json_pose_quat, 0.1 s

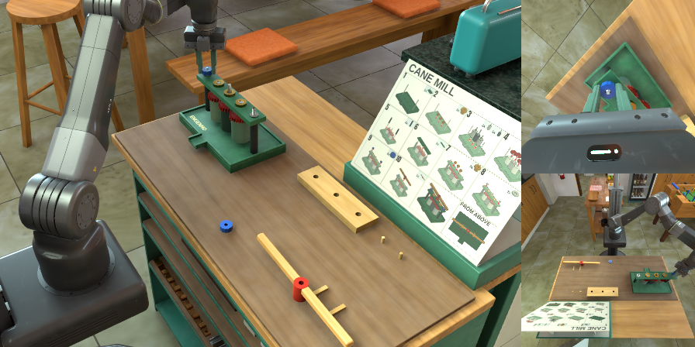R 611 394 172, 0 0 -100, 79 -61 0, 27. Base. Camera -90 -961 1019, 43 65 -63, 84 -54 1
{"arm": {"position": [0.611, 0.394, 0.172], "rotation": [0.001, 0.897, 0.442, -0.003], "gripper": 0.027}, "base": [0.000, 0.000, 0.000]}

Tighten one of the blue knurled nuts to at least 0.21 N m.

{"arm": {"position": [0.611, 0.395, 0.172], "rotation": [0.001, 0.895, 0.446, -0.003], "gripper": 0.042}}
